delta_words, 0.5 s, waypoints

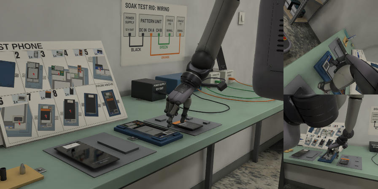R 108 267 886, -12 99 11, -69 -1 -72, 33, tips 12 8 105, 13 71 105, 5 36 62, -8 33 55. Base. Camera 310, 0 21 98, 100 -2 0

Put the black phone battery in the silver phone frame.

R right 38 up 2 away 76 tipaway 9 tipleft 9 open 17t500488500i500512500m500500500r500500500 B500500500
